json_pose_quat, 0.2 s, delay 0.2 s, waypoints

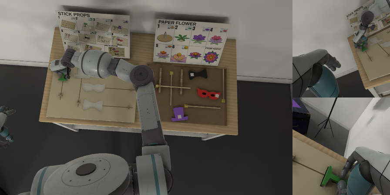R 745 266 21, -2 -4 -100, 30 95 -4, 1, tips 24 42 134, 27 70 136, 8 55 80. L 403 465 271, 0 0 -100, -100 0 0, 119, tips 21 14 152, 30 -130 154, 6 -130 154. Base. Camera 162 -167 1504, 23 -4 -97, -13 -99 1
{"right": {"position": [0.745, 0.266, 0.021], "rotation": [0.006, -0.153, -0.988, 0.021], "gripper": 0.001, "thumb": [0.024, 0.042, 0.134], "index": [0.027, 0.070, 0.136], "middle": [0.008, 0.055, 0.080]}, "left": {"position": [0.403, 0.465, 0.271], "rotation": [0.002, -0.707, 0.708, 0.001], "gripper": 0.119, "thumb": [0.021, 0.014, 0.152], "index": [0.030, -0.130, 0.154], "middle": [0.006, -0.130, 0.154]}, "base": [0.000, 0.000, 0.000]}

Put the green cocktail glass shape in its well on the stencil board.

{"right": {"position": [0.745, 0.266, 0.015], "gripper": 0.000, "thumb": [0.026, 0.051, 0.129], "index": [0.029, 0.062, 0.132], "middle": [0.008, 0.055, 0.079]}, "left": {"position": [0.404, 0.465, 0.271], "rotation": [0.000, -0.707, 0.707, 0.000]}, "base": [0.000, 0.000, -0.001]}
